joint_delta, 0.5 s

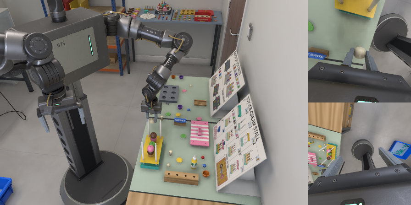R joints 139 36 -126 129 -62 28 -154, 415 -259 436, 0 0 -100, -47 -88 0, 110. L joints 77 33 -122 119 -59 -27 113, 359 239 77, 0 -1 -100, -85 -53 0, 33. Torso joints 856. Base. Camera 1069 -507 1019, -53 58 -62, 74 67 -2

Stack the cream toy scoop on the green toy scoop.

R499500500501501498500500 L651443564560408654642490 T501 B500500500
